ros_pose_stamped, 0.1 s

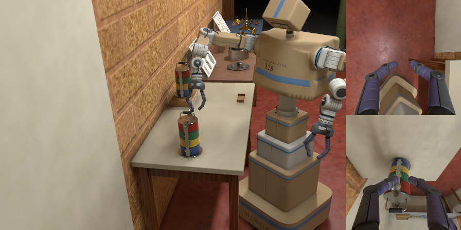R 548 -177 944, 29 25 -93, -65 76 0, 22, tips 0 -19 146, 0 19 147. L 385 437 860, 43 4 -90, 64 -71 28, 25, tips 0 21 145, 0 -20 146. Base. Camera 1558 1142 1722, -49 -75 -44, -81 58 -9
right_pose: {position: {x: 0.5482, y: -0.1774, z: 0.9443}, orientation: {x: -0.340, y: 0.920, z: 0.068, w: 0.181}}
right_gripper: {position: 0.0217}
right_thumb: {thumb_x: 0.0000, thumb_y: -0.0194, thumb_z: 0.1457}
right_index: {index_x: 0.0000, index_y: 0.0188, index_z: 0.1466}
left_pose: {position: {x: 0.3853, y: 0.4367, z: 0.8603}, orientation: {x: 0.902, y: 0.373, z: 0.208, w: 0.067}}
left_gripper: {position: 0.0250}
left_thumb: {thumb_x: 0.0000, thumb_y: 0.0215, thumb_z: 0.1454}
left_index: {index_x: 0.0000, index_y: -0.0201, index_z: 0.1463}
base: {forward: 0.0000, left: 0.0000, turn_left: 0.000}

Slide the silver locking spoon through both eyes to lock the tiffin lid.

right_pose: {position: {x: 0.5424, y: -0.1820, z: 0.9550}, orientation: {x: -0.340, y: 0.920, z: 0.068, w: 0.181}}
right_gripper: {position: 0.0471}
right_thumb: {thumb_x: 0.0000, thumb_y: -0.0364, thumb_z: 0.1457}
right_index: {index_x: 0.0000, index_y: 0.0358, index_z: 0.1466}
left_pose: {position: {x: 0.3853, y: 0.4367, z: 0.8603}, orientation: {x: 0.902, y: 0.373, z: 0.209, w: 0.066}}
left_gripper: {position: 0.0254}
left_thumb: {thumb_x: 0.0000, thumb_y: 0.0222, thumb_z: 0.1451}
left_index: {index_x: 0.0000, index_y: -0.0204, index_z: 0.1464}
